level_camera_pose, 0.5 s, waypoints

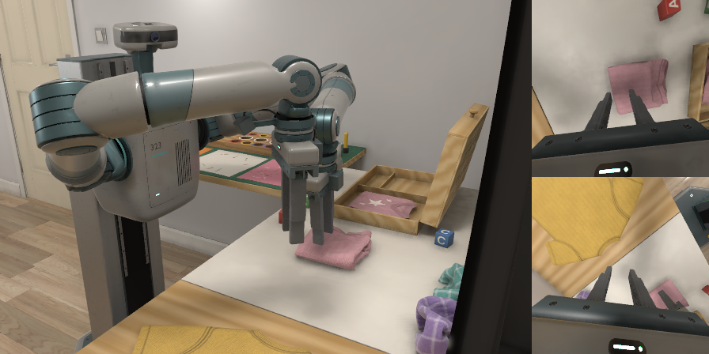R 43 358 732, 0 100 0, -20 0 98, 40. L 126 475 953, 7 99 11, 51 -13 85, 41. Base. Camera 549, 0 33 94, 100 1 0
R511589433500600500480500598040 L531619488507599511551487585041 B500500500

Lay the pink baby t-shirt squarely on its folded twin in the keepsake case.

R510589432500600500476500597040 L532631487508599512551486585041
